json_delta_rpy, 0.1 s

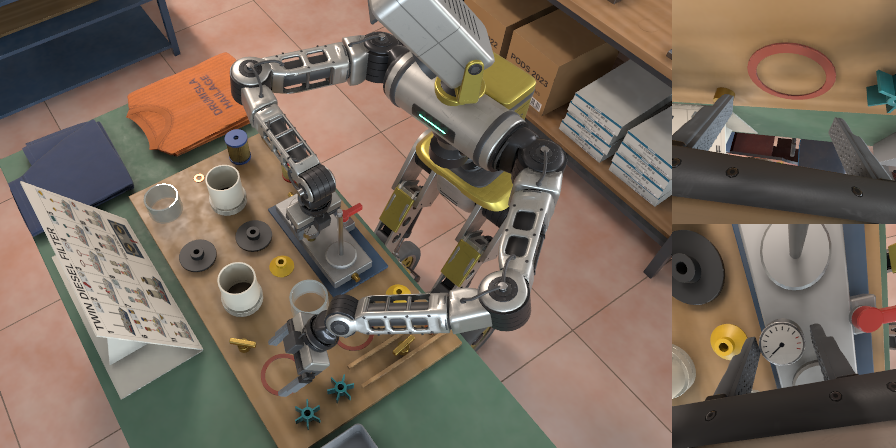R 377 -97 91, -3 -20 -98, -99 14 0, 53. L 632 101 62, 57 -30 -77, 48 88 0, 101. Base. Camera 849 550 1262, -37 -43 -82, -74 67 -2

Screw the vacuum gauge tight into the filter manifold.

{"right": {"position": {"x": -0.6, "y": 0.0, "z": -0.5}, "rotation": {"roll": 0.0, "pitch": 0.2, "yaw": 7.1}}}
